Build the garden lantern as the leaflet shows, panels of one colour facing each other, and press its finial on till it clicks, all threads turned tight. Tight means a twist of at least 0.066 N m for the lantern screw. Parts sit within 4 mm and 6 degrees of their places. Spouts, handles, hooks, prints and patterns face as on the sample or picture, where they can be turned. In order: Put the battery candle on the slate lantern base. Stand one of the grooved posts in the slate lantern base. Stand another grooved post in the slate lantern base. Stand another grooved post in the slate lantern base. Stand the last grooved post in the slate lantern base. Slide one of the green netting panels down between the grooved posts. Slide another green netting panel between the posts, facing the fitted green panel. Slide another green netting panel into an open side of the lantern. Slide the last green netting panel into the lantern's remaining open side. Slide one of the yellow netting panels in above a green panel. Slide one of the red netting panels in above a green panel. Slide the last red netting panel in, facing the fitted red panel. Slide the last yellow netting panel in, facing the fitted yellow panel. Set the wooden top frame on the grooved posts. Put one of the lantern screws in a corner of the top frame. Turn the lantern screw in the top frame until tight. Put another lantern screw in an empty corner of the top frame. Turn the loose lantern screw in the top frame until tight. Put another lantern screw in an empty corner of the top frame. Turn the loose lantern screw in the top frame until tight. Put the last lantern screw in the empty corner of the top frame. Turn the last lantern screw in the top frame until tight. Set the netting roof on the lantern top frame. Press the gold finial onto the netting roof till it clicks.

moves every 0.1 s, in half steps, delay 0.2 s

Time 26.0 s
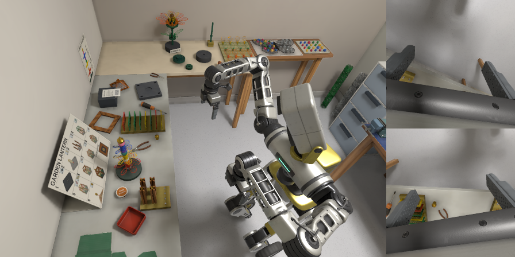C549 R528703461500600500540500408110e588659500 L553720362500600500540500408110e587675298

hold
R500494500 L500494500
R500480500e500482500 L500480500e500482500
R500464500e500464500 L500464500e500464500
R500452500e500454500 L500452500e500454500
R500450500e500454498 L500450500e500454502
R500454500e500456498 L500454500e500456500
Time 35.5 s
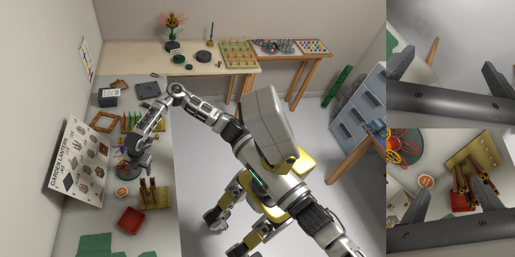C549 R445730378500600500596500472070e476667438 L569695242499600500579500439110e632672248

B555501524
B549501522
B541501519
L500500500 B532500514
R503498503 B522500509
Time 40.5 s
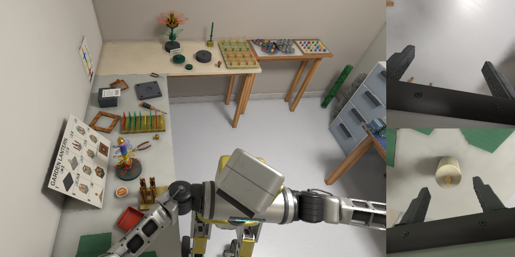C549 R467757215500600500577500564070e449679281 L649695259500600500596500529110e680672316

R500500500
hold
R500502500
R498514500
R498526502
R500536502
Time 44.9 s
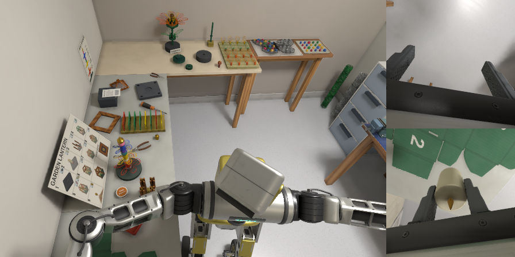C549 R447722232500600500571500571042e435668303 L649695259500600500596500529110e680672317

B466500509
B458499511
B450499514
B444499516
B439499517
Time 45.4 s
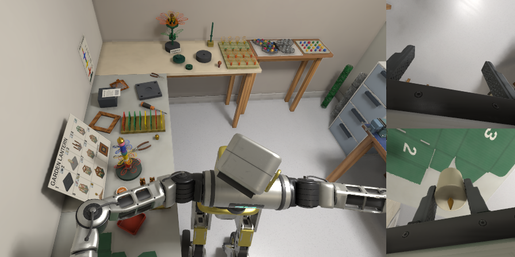C549 R452722247500600500568500573042e437668318 L653695283500600500594500533110e682672341

B435499518
B433499519
B432499519
B432499519
B434499518
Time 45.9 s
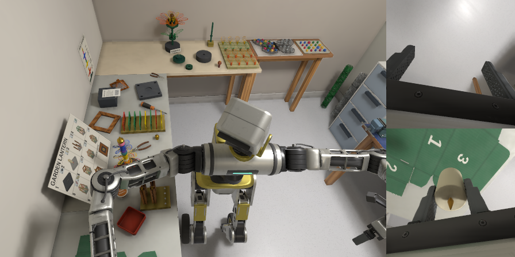C549 R459722273500600500563500577042e439668346 L657694321500600500592500539110e682672385

B438499517
B443499516
B449499515
B456499512
B465500510
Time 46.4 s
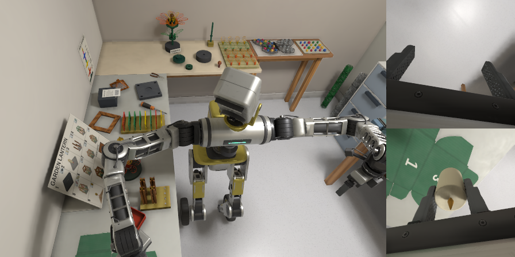C549 R465722301500600500558500581042e440668371 L659694362500600499590500545110e680672426

B474500507
B483500505
hold
B499500497
B501500490
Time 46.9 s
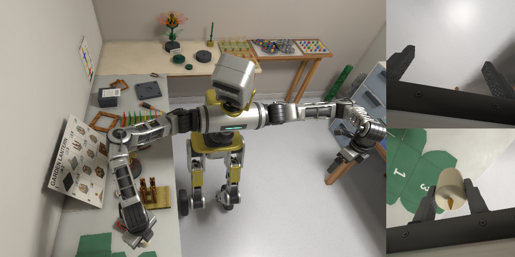C549 R466722314500600500556500583042e440668381 L659694380500600499588501547110e679672442

B500500483
B500500476
B499500468
L500500498 B499500461
R498500502 L498500498 B500500455
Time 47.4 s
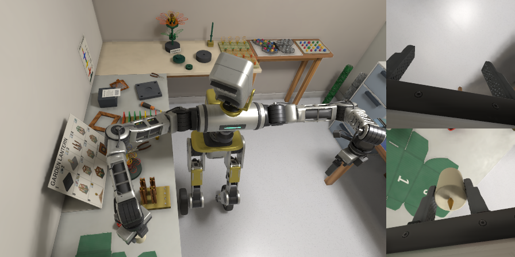C549 R457722320500600500562500579042e435668389 L654695372500600500591500541110e678672432

B500500449
B500500443
R498500500 B500500438
B500500433
B500500429
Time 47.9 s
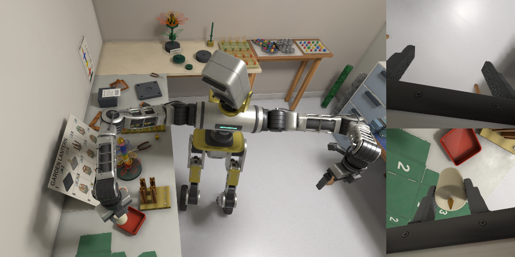C549 R436722338500600500574500567042e426668413 L639695354500600500597500524110e672672406

B500500425
B500500422
B500500419
B500500418
L498500498 B500500417
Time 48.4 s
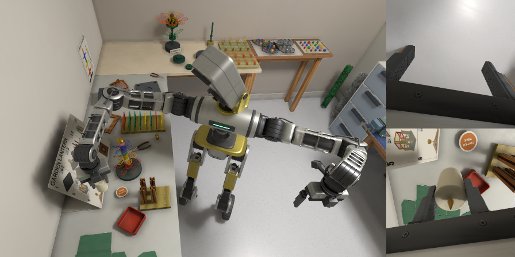C549 R410722374500600500590500543042e421668449 L609695333500600500600500496110e655672373

R500498502 B500500416
L500500500 B500500416
B500500417
R500500500 B500500419
B500500421
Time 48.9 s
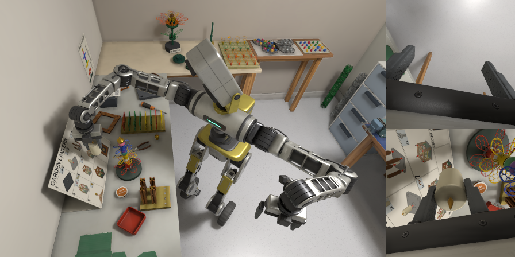C549 R393722426500600500599500510042e428668489 L566695319500600500593500462110e626672343

B500500424
B500500427
B500500431
R500500498 B500500436
B500500441
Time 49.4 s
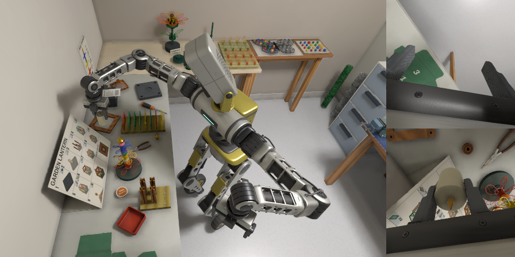C549 R393722467500600500599500484042e445668522 L533695319500600500580500440110e594672326

L502500500 B500500447
B500500452
B500500459
R500500498 B500500466
L502500500 B500500473
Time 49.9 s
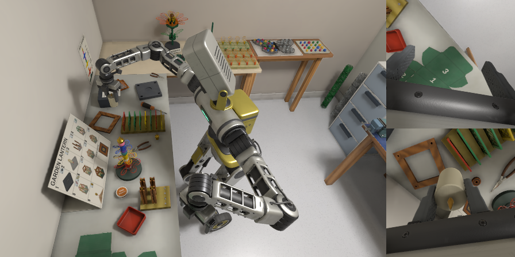C549 R400722498500600500593500464042e461668540 L507695325500600500566500424110e570672319

B500500480
B500500487
R500498498 L502500498
hold
hold
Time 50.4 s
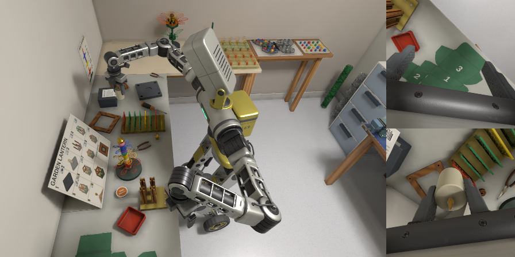C549 R405722510500600500590500457042e467668546 L497694329500600500559500419110e561672318

hold
hold
R508508517500498500500
R514516536500496500500
R524526558500494500500
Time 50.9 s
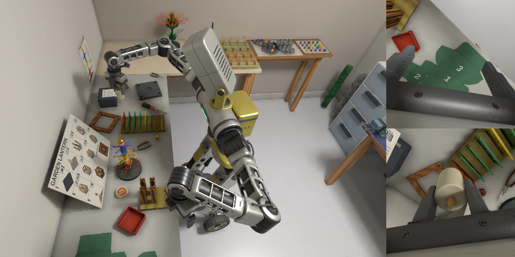C549 R405722511500600500590500457042e468668546 L498695328499600500559500420110e562672318

R531532573500492500500
R533538583500492500500
R534538585500492500500
R536540584500490500500
R536538584502490500500
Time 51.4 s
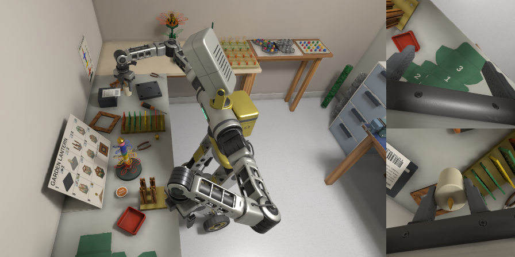C549 R413731530500600500593500464042e479677558 L498694328499600500559500420110e561672318

R536538586502490498500
R534540587500490498500
R534542585500492500500
R534542585500492502500
R535542582502492500500
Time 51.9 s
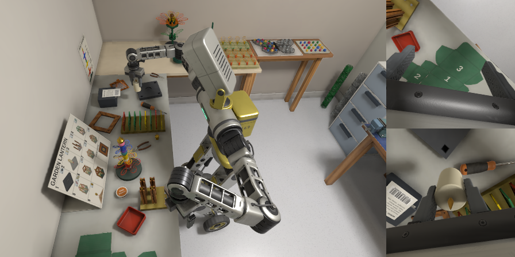C549 R422742553500600499596499472042e493686566 L498695328499600500559500420110e561672318

R533546581502492500500
R530550575500492500500
R528552567500492500500
R521548548
R513540530
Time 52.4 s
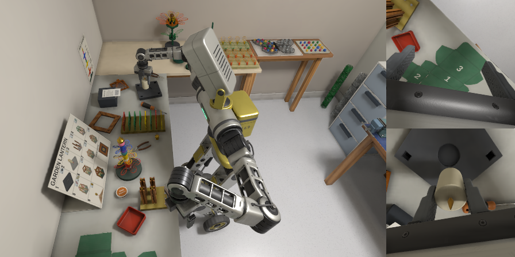C549 R431755574501600500598499480042e502691569 L498694328499600500559500420110e561672318

R505522513500498502500
hold
hold
hold
hold
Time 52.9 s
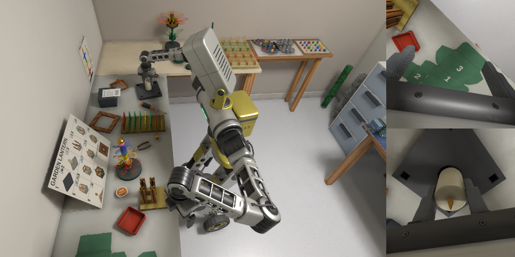C549 R432761578500600500598500481042e503691569 L498695328499600500559500420110e561672318

hold
R498500498
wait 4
R500504502
R498508502498500500500
R498510502
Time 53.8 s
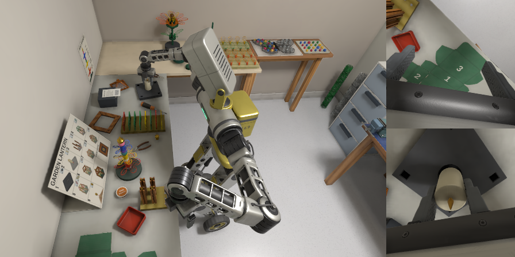C549 R432761578500600500598500481042e502691569 L498695328499600500559500419110e561672318

R500510502
R502510500
R500510500
R500510500
R500508500
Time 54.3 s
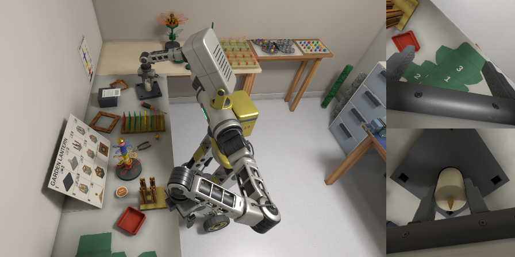C549 R432764579500600499598500481042e501691569 L498694328499600500559500420110e561672318

hold
hold
R500502500500500500527
hold
hold
hold
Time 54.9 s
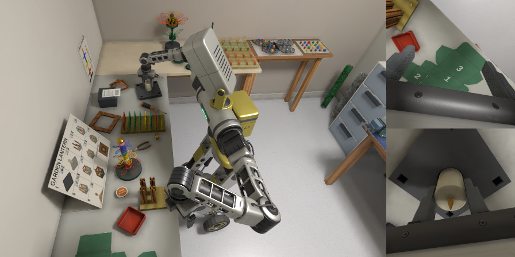C549 R432765579500600499598500481063e501691569 L498695328499600500559500420110e561672318

hold
hold
R500478500
R500454500
R500430492
R502414481500498498500
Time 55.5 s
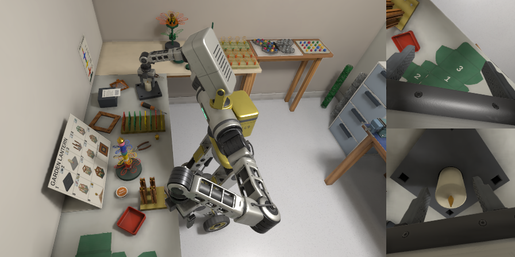C549 R432760579500600499598500481069e502691569 L498694328499600500559500420110e561672318

R503412460
R507418439500498500500
R507430424500496500500
R509440414
R509450406500496498500
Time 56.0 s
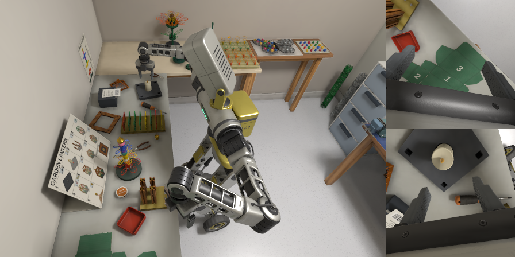C549 R433738566500600499599500483069e505691570 L498695328500600500559500420110e561672318

R509458404500494498500
R510464401
R509468397498496500500
R509472397498494500500
R511476397
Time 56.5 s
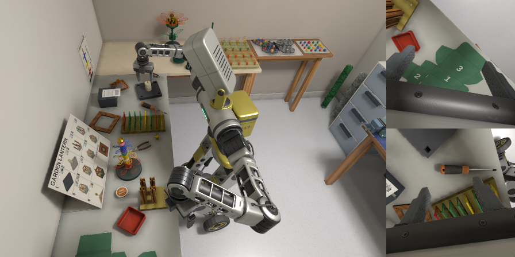C549 R436727540500600500599500487069e501688569 L498694328500600500559500420110e561672318

R511478397500496498500
R509478395500494498500
R509482395e444466472
R511484395498496500500e443462468
R511484397498494500500e439460459
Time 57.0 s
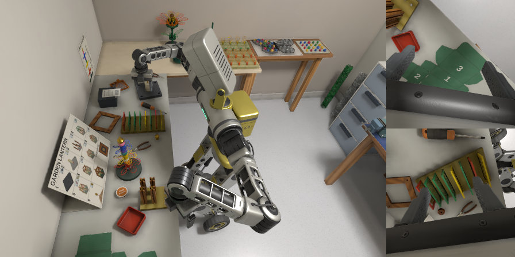C549 R439720509500600500600500492069e487681563 L498695328500600500559500420110e561672318

R511486395500494500500e435460451
R509486395500496500500e436460445
R511488395498496500500e439462438
R511490395498496500500e441464431
R511490395498494500500e443466421
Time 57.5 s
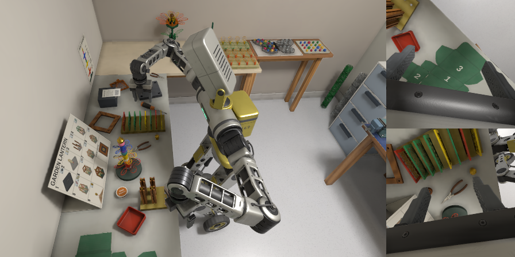C549 R443717480500600500600500496069e470670549 L498694328499600500559500419110e561672318

R508490393e448466416
R511492395500496498500e453470412
R511494395500494498500e460472407
R511494395498494500500
R511494395498496502500
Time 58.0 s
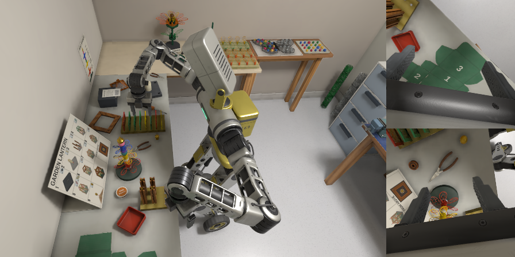C549 R445715454501600500600499501069e456661526 L498695328500600500559500420110e561672318

R511496395500496500500
R511498395500494500500
R511500395498494500500e493492399
R511502395498496500500e501494399
R511506395498496500500e507502396
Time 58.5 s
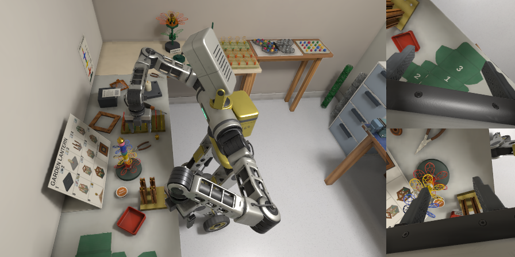C549 R448714426500600500600500505069e451658498 L497694328499600500559500420110e561672318

R511510395498496500500e513508396
R509512395500496500500
R509520397500494500500
R510528399498494500500
R508540408498496502500
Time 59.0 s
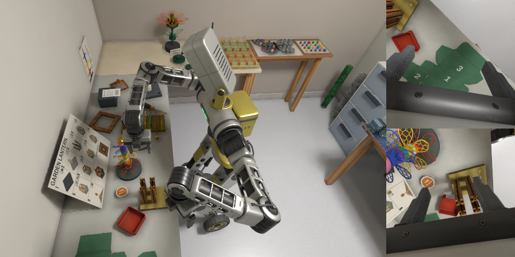C549 R452717397501600501600499510069e456662469 L498694328500600500559500420110e561672318

R507552423498496502500
R502556448e527532447
R498548474
R498528492
hold
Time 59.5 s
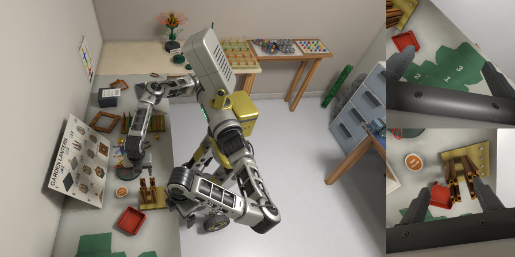C549 R454729379500600500599500512069e464671451 L498695328499600500559500420110e561672318

R498500502500500500500
R498500500
hold
hold
hold
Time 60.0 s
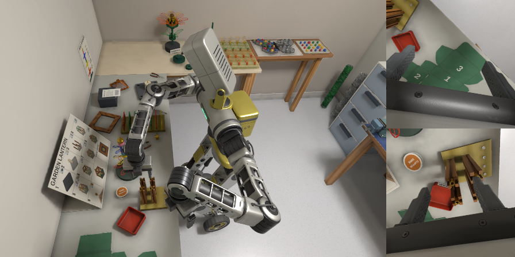C549 R453731379500600500599500512069e464672451 L498694328499600500559500420110e561672318

hold
R500500502
hold
hold
R500500500
hold
hold
R500500500500500500464
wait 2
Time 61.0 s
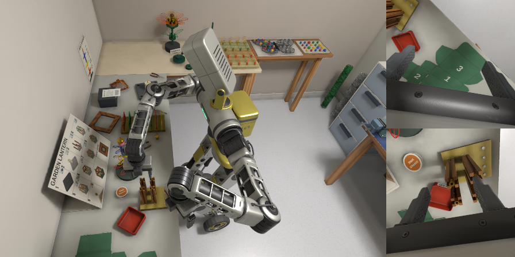C549 R453731380500600500599500512037e464672451 L498695328499600500559500420110e561672318

hold
R502506500
R503518497
R503530497
R502536498
R500536498
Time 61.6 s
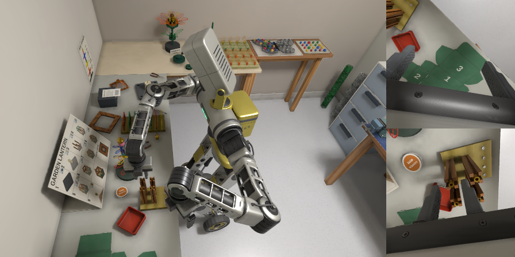C549 R454733379500600500599500512033e463674451 L498694328499600500559500420110e561672318

R500534500
R500524500
hold
hold
hold
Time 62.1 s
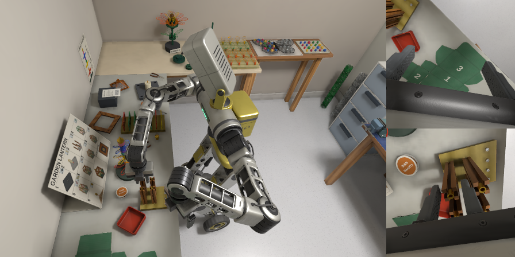C549 R454741379500600500599500512033e463678450 L498695328499600500559500420110e561672318

R500500500500500500477
hold
hold
hold
hold
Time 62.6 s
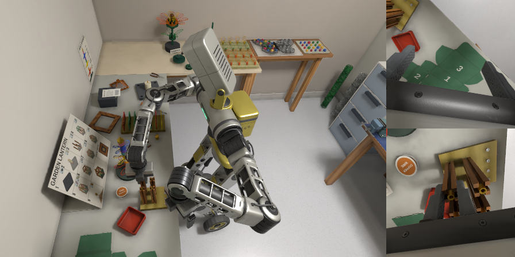C549 R454741379500600500599500512020e463678450 L498695328499600500559500420110e561672318

hold
R500482500
R500462502
R502452510
R507454523e489464523
R512458553500498500500e472456556
R519464582e460456585
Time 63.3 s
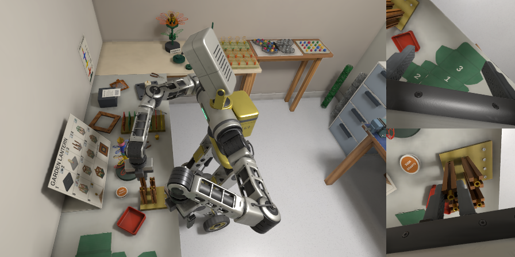C549 R455731383500600500599500513020e462672453 L498695328499600500559500419110e561672318

R523472599500496500500e461462597
R522480604e468468600
R520484606502496498500e475474598
R516486607
R514488607502496500500
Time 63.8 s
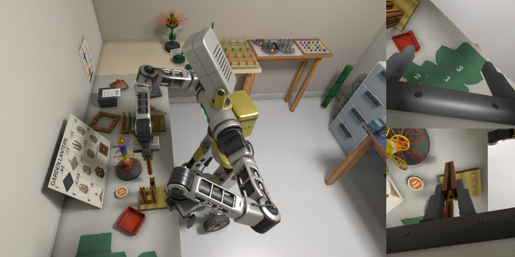C549 R460725410500600499599500516020e452662479 L498695328499600500559501420110e561672318

R512490608502496500500
R509490609502496500500e502492606
R505492610e511494610
R501494611502496500500e517504611
R499494611e526510613
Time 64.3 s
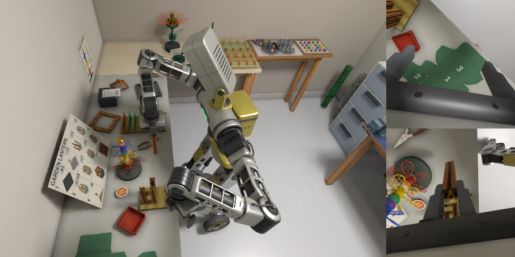C549 R463722436500600499598500518020e452660507 L498695328499600500559501419110e561672318

R494494610502496500500
R492494609502496500500
R488494609500496500500
R486496610500496500500
R482498609502496500500
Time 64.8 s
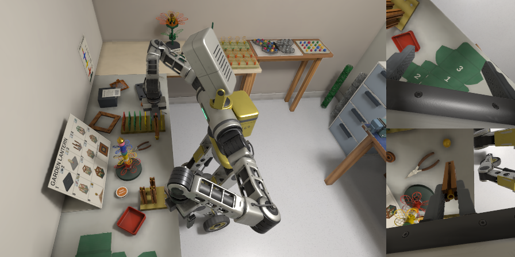C549 R461720468500600499597501522020e462665538 L498695328499600500559501420110e561672318

R477498606502496500500
R473498607502496500500
R471498607502496500500
R469498608
R467500606502496500500
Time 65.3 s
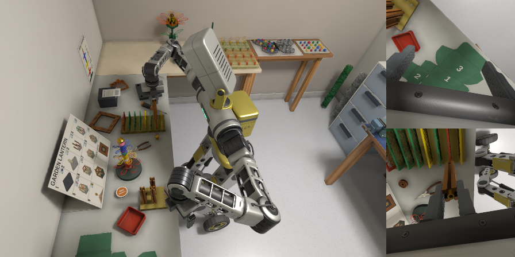C549 R455720494500600499597500526020e482678560 L498694328499600500559501420110e561672318

R462502603
R458504602500496500500
R456506602500496500500
R453508601502496500500
R451510599502496502500
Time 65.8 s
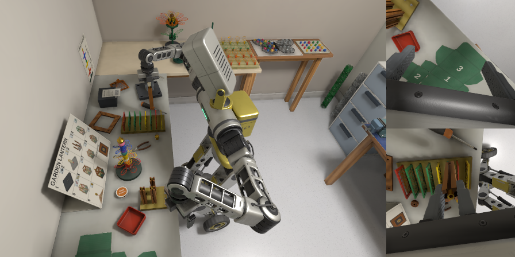C549 R445720521500600499596500529020e497686567 L498695328499600500559500420110e561672318

R449514598
R446518596502498502500
R443524593502496500500
R444534587
R450544577500496502500
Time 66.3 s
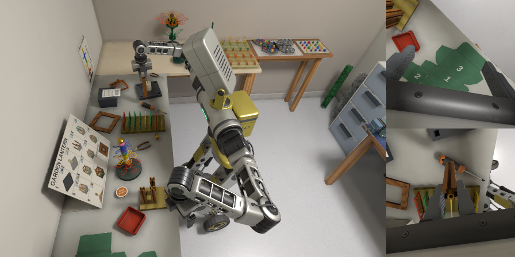C549 R431724547501600499595500532020e498687568 L498694328499600500559500419110e561672318

R464548556
R479544532
R491528512
R497510503502500500500
hold
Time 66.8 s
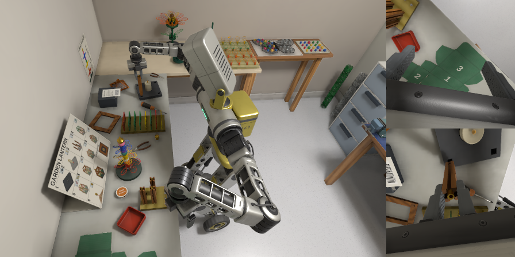C549 R423735559500600499594500534020e495686567 L498695328499600500559500420110e561672318

R500500500
hold
R500504500
R500508498
R500510498
R498510500
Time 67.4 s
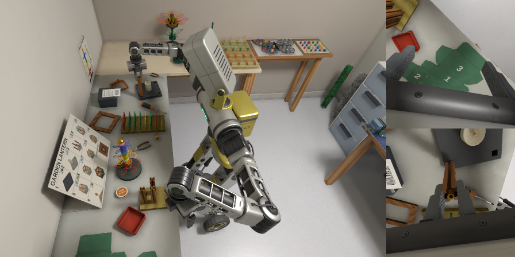C549 R423736559500600500594500534020e494686567 L498695328499600500559500420110e561672318

R498510500
R500510500
R500510500
R500514500
R500518500
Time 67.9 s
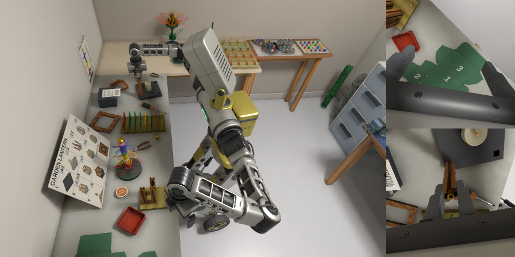C549 R422738559500600500594500534020e494686567 L498695328499600500559500419110e561672318

R500520500
R500520500
R500522502
R500524502
R500526502
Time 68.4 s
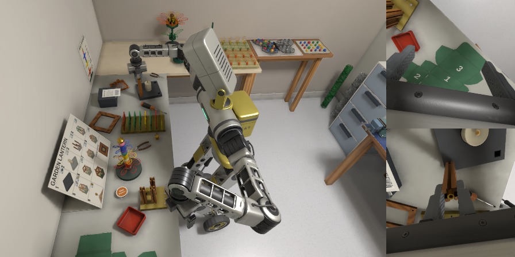C549 R422740559500600501594500534020e494686567 L498695328499600500559501419110e561672318

R500526502
R500526502
R500530502
R500536502
R500540502
R500544502
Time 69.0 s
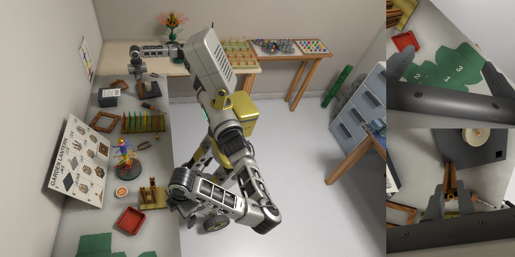C549 R422741559499600500594501534020e494686567 L498695328499600500559501419110e561672318

hold
hold
R502528502
R502520502
R500510502
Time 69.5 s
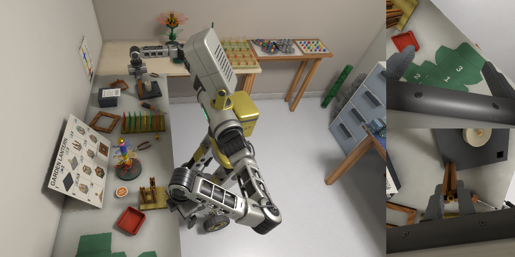C549 R422742559499600500594501534020e494687567 L498695328499600500559501420110e562672318

R500504502
R502502502
hold
hold
R502502500500500498514
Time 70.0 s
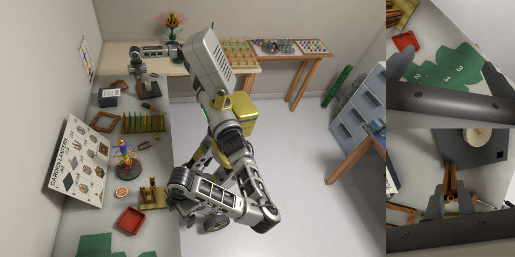C549 R422742559499600500594501534020e495687567 L498694328500600500559500420110e561672318

hold
hold
hold
hold
hold
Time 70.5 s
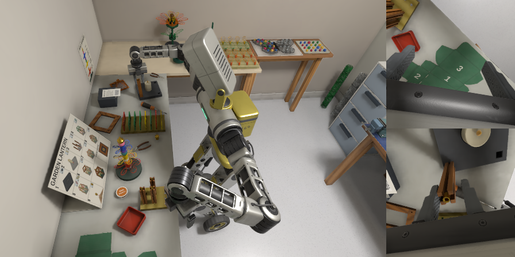C549 R423742559500600500594500534034e494687567 L498694328499600500559500419110e561672318

R500500500500500500476
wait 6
R500500502
hold
hold
R500500502500500500514
